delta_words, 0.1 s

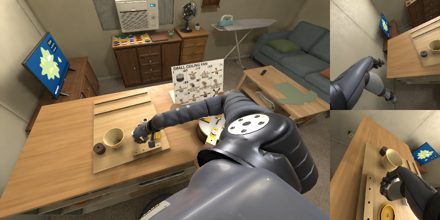R -128 667 322, 0 100 0, -99 0 14, 6, tips 16 37 124, 24 58 125, 6 59 125, -10 41 57, -22 41 52. L -465 278 -36, 0 100 0, 64 0 -77, 96, tips 15 12 123, 21 -106 124, 4 -106 125, -13 -107 122, -28 -104 102. Base. Head -40 50. Camera 761, 0 77 64, 100 0 0

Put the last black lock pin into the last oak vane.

R right 54 up 16 away 35 ccw 3 close 6t501517493i499492497m500492496r499500500l500500500 L right 1 tipaway 0 B500500500 E500500
